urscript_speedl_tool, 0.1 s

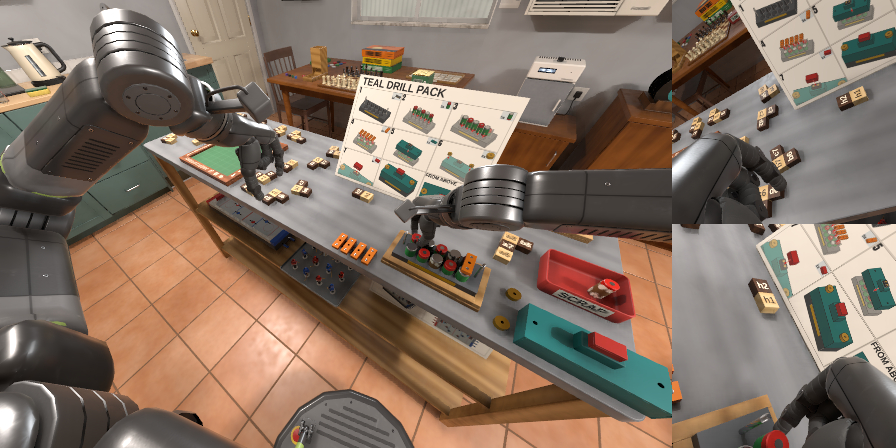R 167 388 319, 0 100 0, -8 0 100, 9, tips 15 30 124, 16 62 126, 7 45 63, -10 42 56, -22 42 51. L -134 245 345, 1 100 0, -31 0 -95, 39, tips 15 -9 124, 15 -84 125, 6 -43 74, -10 -40 66, -21 -39 60. Base. Head 18 40. Camera 416, -3 73 68, 100 4 0

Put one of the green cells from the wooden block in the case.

speedl(in_tool([0.000, 0.000, 0.000, 0.00, 0.00, 0.00]), a=5) # right
rq_move(229) # right
set_thumb([0.000, -0.010, -0.003]) # right
set_index([-0.003, 0.014, 0.002]) # right
set_middle([0.000, 0.000, 0.000]) # right
set_ring([0.000, 0.000, 0.000]) # right
set_little([0.000, 0.000, 0.000]) # right
speedl(in_tool([0.000, 0.000, 0.000, 0.00, 0.00, 0.00]), a=5) # left
rq_move(151) # left
set_thumb([0.000, 0.000, 0.000]) # left
set_index([0.000, 0.000, 0.000]) # left
set_middle([0.000, 0.000, 0.000]) # left
set_ring([0.000, 0.000, 0.000]) # left
set_little([0.000, 0.000, 0.000]) # left
set_base([0.000, 0.000, 0.00])
set_head([0.00, 0.00])
